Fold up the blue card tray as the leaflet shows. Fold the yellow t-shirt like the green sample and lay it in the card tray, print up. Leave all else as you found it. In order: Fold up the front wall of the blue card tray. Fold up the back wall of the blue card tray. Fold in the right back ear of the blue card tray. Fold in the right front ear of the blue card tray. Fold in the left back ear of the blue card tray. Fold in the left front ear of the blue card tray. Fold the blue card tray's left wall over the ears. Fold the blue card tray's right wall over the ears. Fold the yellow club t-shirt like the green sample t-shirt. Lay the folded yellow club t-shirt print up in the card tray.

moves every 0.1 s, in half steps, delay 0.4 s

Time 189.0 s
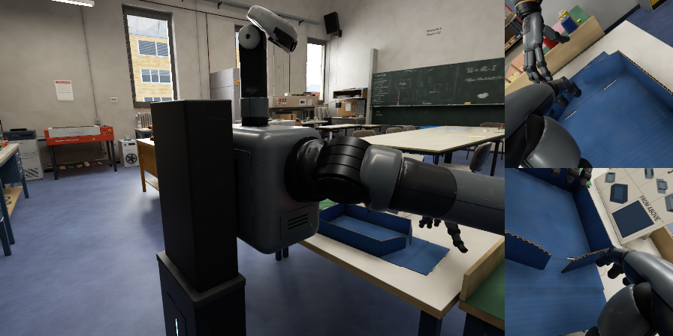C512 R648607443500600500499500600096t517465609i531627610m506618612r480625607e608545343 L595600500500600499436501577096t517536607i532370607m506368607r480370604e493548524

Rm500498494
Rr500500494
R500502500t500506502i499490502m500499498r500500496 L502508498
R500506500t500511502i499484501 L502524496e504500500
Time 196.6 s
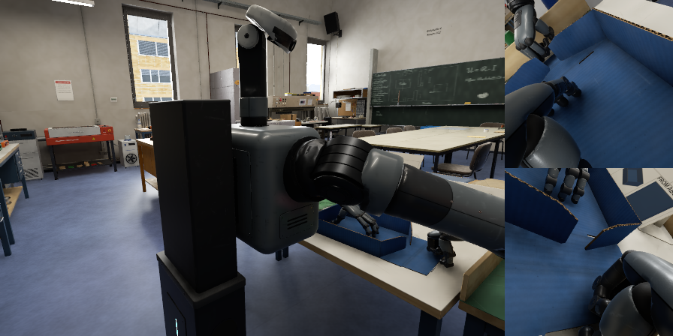C512 R647626445500600500499500600000t517523607i524536573m506544575r487540567e607555347 L596626498502600499436502576096t517537606i532370606m506368607r480370604e496560519

Lm500506504
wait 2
R497504506e502496502 Lt501499501m500507504
R497502506e504492502
R497500506e502496500
R497498506
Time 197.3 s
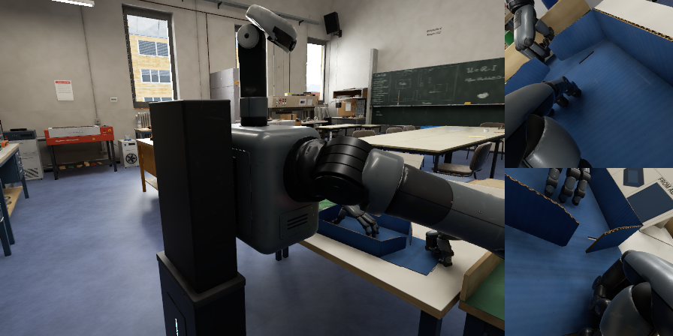C512 R647626445501600500499500600001t516522607i524536573m506544575r487540567e607555347 L597626498502600499436502576096t517537606i532370606m506369607r480370604e496560519

R497496506
R497492506 Lt500499501
R497488506
R496484504 L498516502
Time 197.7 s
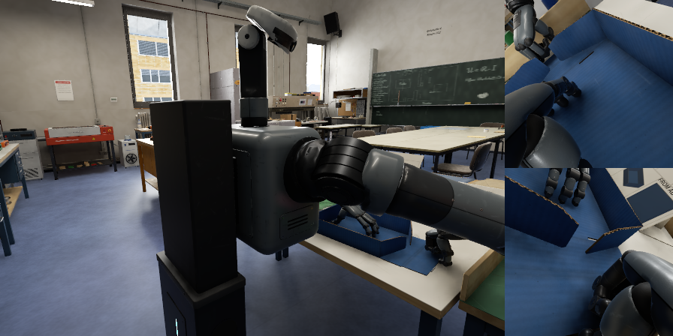C512 R646626445500600500499500600001t516522608i524536573m506544575r487540567e608554347 L597626498502600499436502577096t517537606i532370606m506369607r480370604e496560519

R497482506
R497482506
R497484506
R497484506
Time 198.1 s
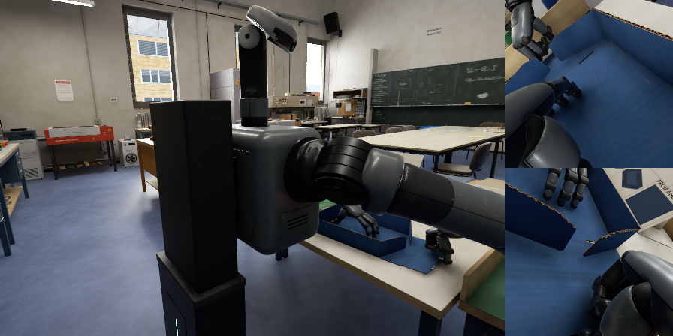C512 R646624445500600500499500600001t515522608i524536573m506544575r487540567e608553347 L597626498502600499436502577096t517537606i532370606m506369607r480370604e496560519

R495480509
R495476511
R495476511 Lt499499501m500507505
R493476511
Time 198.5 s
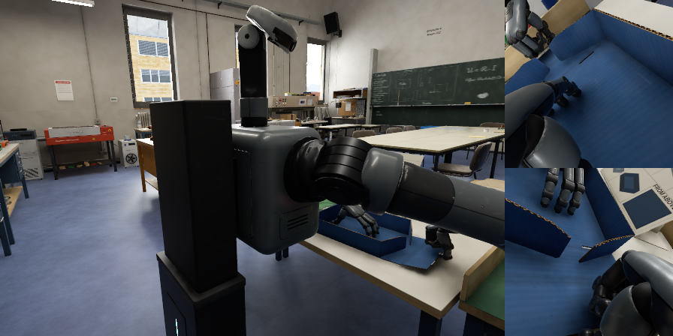C512 R646621446500600500499500600001t516522608i524536573m506544575r487540567e608552346 L597626498502600499436502577096t517537606i532370606m506369607r480370604e496560519

R495484509
hold
Lm500507504
hold
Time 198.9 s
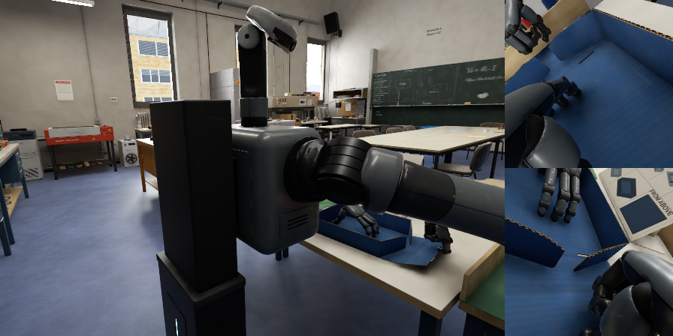C512 R645616447500600500499500600001t517523608i524536573m506544575r487540567e608550346 L597626498502600499436502577096t517537606i532370606m506369607r480370604e496560519

R504504504 L496512502
R513516513 L496490502
R522528520 L498464502e497476510
R525532524 L504446498m500503502e501468512
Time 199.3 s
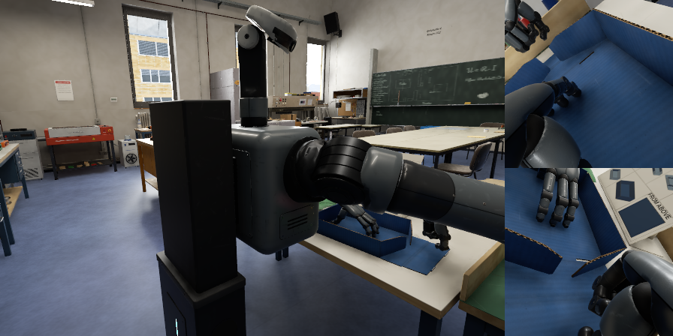C512 R644614447500600500499500600000t517523607i524536573m506544575r487540567e608549346 L597626498502600498436502577096t517537606i532370606m506369608r480370604e496560519

R522530522 L505442493m500496498
R516524514 L505444491t500501499m500494496
R509518507 L511446487
R505516506 L525460471
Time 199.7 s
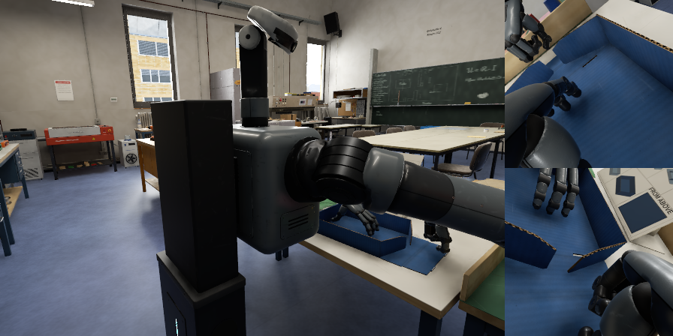C512 R648618450500600500499500600000t517523607i524536573m506544575r487540567e609551349 L597621498501600499436501576096t516536607i532370606m506375611r480370604e495558520

R502516504 L541476451
R502514502 L552490438
R502512500 L559496431
R500510498 L559500429e563500469
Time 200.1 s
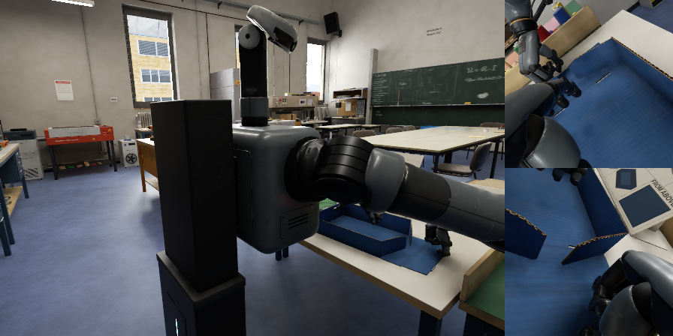C512 R651622453500600500499500600000t517523607i524536573m506544575r487540567e609554355 L598611496500600499436501577096t516537606i532370606m506370608r480370604e496553522

R500510498 L557502432e561498465
L548510443
R498508502 L536520458
L520528478
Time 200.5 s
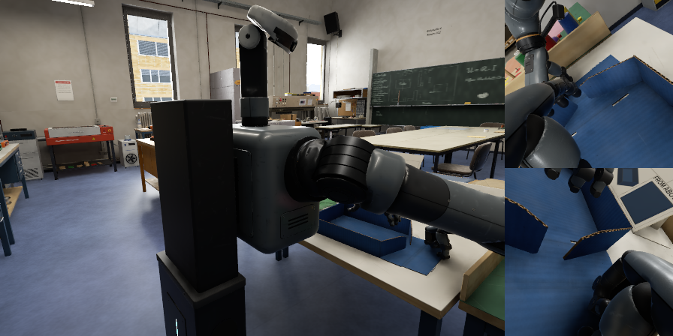C512 R651625454500600500499500600000t518523607i524536573m506544575r487540567e609556356 L610607482499600499436500577096t516537606i532370606m506369607r480370604e507553517

L509528493
L502530500
L502530502
L502532500
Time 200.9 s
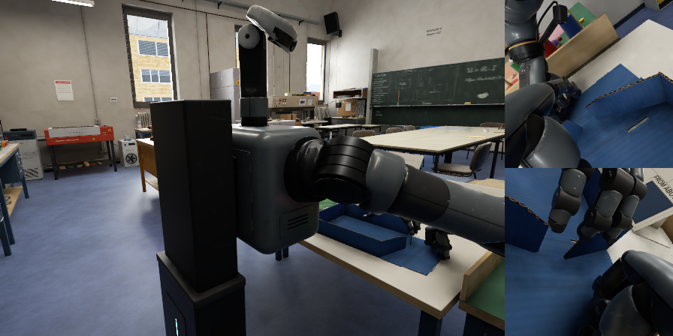C512 R651626453500600500499500600000t518523606i524536573m506544575r487540567e609556356 L619610471499600499436500577096t516537606i532370606m506369607r480370604e518554510

L500530500
L491526511
L482520522
L479514528
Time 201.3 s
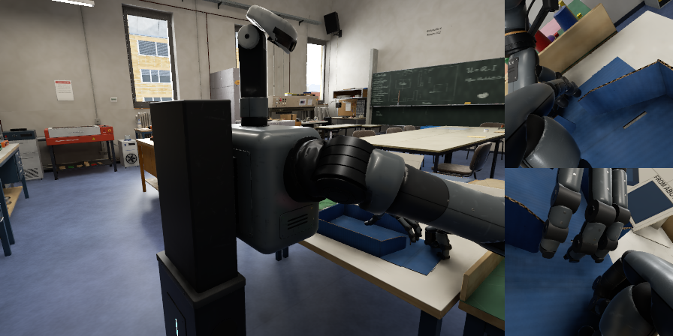C512 R651626454501600500499500600000t517523606i524536573m506544575r487540567e609556357 L620616471500600499436500577096t516537606i532370606m506369607r480370604e519556508

L479506528
L479502528
L477504527
L477504527e478492518
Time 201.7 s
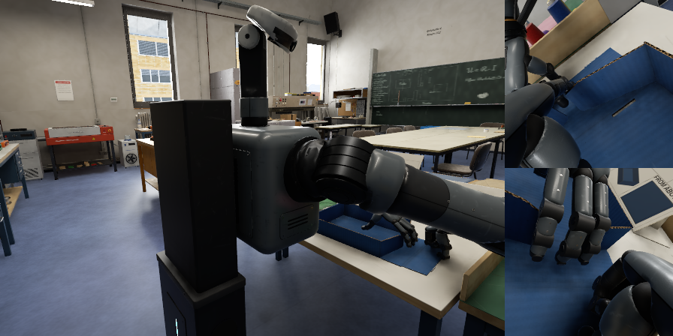C512 R651626454500600500499500600000t518523606i524536573m506544575r487540567e609556357 L617621473500600499436501577096t516537606i532370606m506369607r480370604e518559508

R500508498 L479504526
L479504526
R500508500 L479504528
L479502528
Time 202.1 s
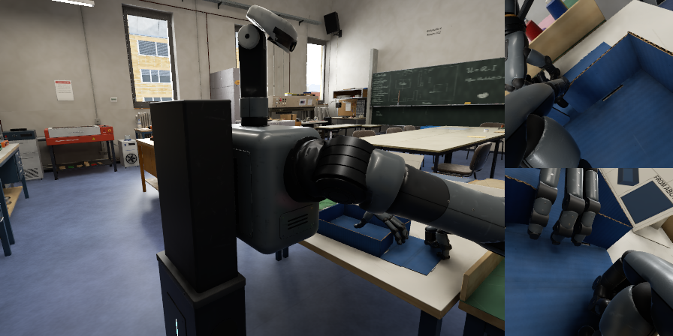C512 R651626454500600500499500600000t518523607i524536573m506544575r487540567e609556357 L613622478500600499436501577096t516537606i532370606m506369607r480369604e512559512

L479504526
L484506520
L491510513
L495510509
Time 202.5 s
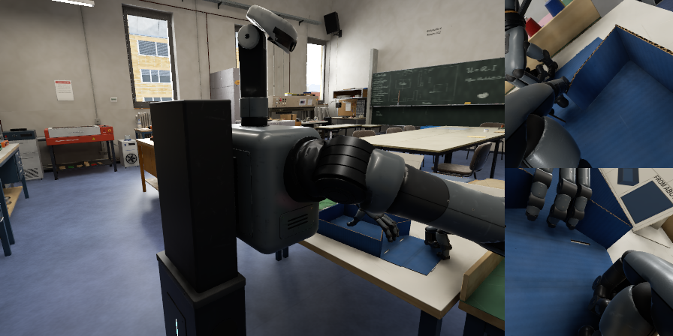C512 R651626453500600500499500600000t518524606i524536573m506544575r487540567e609556357 L607622485500600499436501577096t516537606i532370606m506369607r480369604e507558515

L497512506
L498512504
L500512502
L500512502
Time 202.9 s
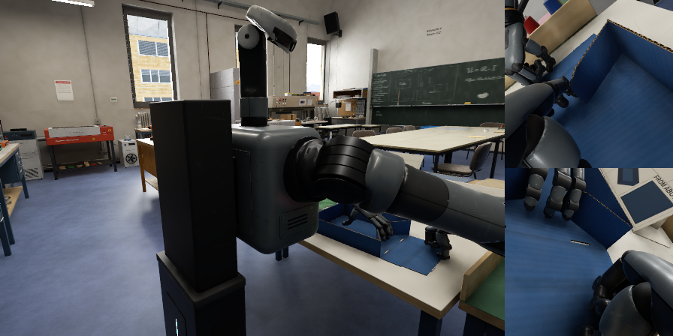C512 R651626453500600500499500600000t518523606i524536573m506544575r487540567e609556357 L604623488500600499436501577096t516537606i532370606m506369607r480369604e504559516

L500514502
L500514500
L500516500
L502516500t501500500
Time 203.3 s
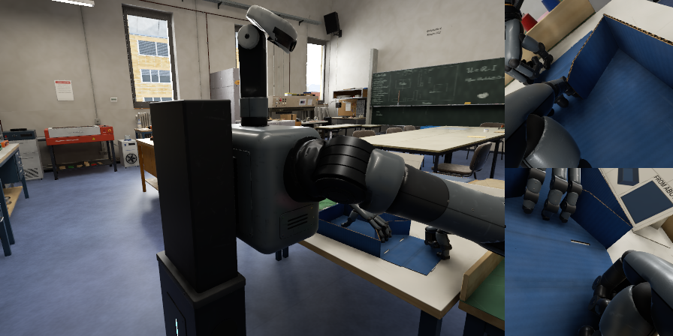C512 R651626453500600500499500600000t518523606i524536573m506544575r487540567e609556357 L604625489500600499436501577096t516537606i532370606m506369607r479369604e503559516

hold
Rt500499501 L500516500m500501502
hold
R500508500
